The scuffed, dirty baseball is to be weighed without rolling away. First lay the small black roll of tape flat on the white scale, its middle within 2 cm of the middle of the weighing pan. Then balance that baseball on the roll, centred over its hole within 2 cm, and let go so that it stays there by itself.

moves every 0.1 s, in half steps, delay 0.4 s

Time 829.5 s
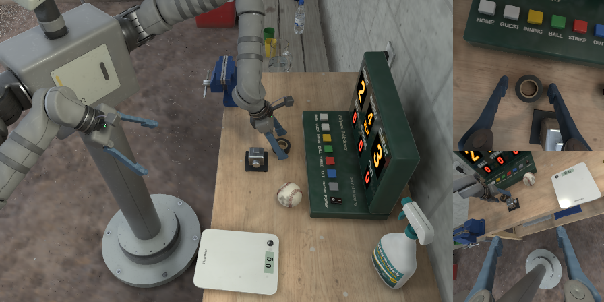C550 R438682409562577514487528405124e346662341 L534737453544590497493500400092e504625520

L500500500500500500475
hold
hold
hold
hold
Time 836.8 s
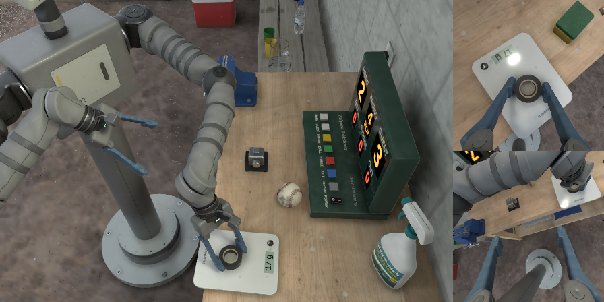C550 R438682409562577514487528405124e346662341 L489733352528590466422500437060e484669457

hold
hold
hold
L500502500
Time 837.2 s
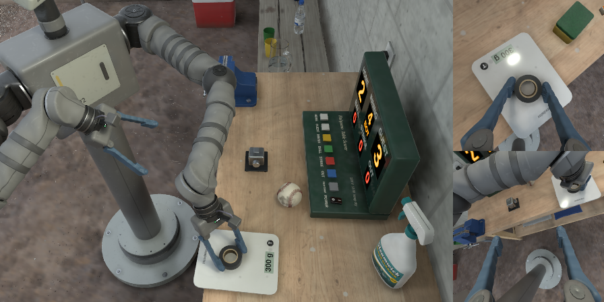C550 R438682409562577514487528405124e346662341 L489733352527590466422500437060e484668457

hold
L500496500
L503466503
L504428507
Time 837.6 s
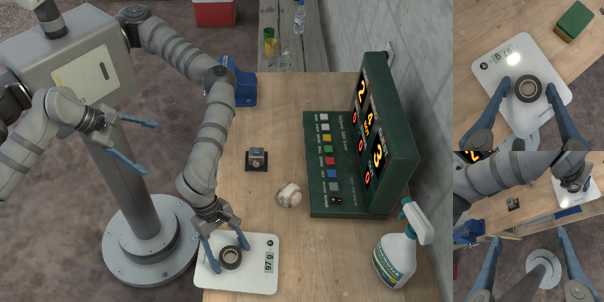C550 R438682409562577514487528405124e346662341 L489733352527590466422500437092e484668457

L519406525
L531408542
L532434544
hold
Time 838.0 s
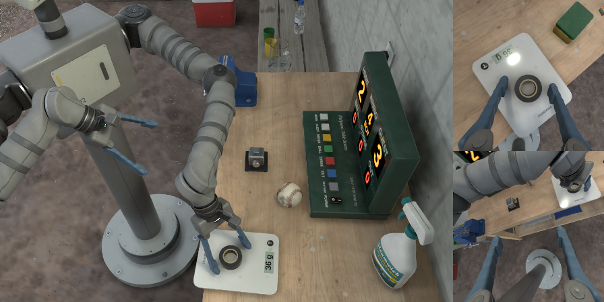C550 R438682409562577514487528405124e346662341 L489731352527590466422500437093e485668457

hold
hold
hold
hold
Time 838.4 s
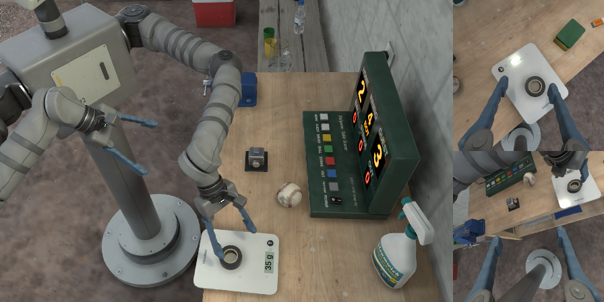C550 R438682409562577514487528405124e346662341 L493718358528590466422500437093e490660462

L510496509500494500512
L518492523500490500500
L538484551500478500500
L557480576500470500500
L570478595500462500500
